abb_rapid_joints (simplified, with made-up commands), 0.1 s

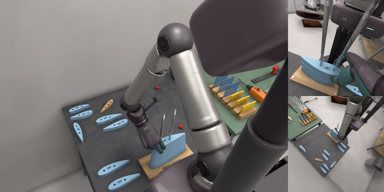R joints -1 48 14 110 -17 65 -143, 326 7 176, -1 -34 -94, -100 4 0, 28, tips 15 26 124, 24 69 125, 6 68 125, -10 43 56, -22 42 51. Torso joints 777. Base. Camera -131 371 1041, 60 -37 -71, -48 -88 4
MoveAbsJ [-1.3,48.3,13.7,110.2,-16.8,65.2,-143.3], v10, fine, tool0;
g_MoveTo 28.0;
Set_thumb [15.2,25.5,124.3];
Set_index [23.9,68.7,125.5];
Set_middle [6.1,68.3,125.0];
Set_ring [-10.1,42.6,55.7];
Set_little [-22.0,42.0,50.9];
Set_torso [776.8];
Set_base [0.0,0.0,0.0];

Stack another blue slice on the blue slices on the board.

MoveAbsJ [-1.3,48.3,13.7,110.2,-16.8,65.2,-143.4], v10, fine, tool0;
g_MoveTo 13.5;
Set_thumb [15.3,31.5,123.3];
Set_index [23.9,65.7,124.5];
Set_middle [6.1,65.3,124.0];
Set_ring [-10.2,42.8,55.3];
Set_little [-21.6,42.1,51.0];
Set_base [-0.1,0.0,0.0];
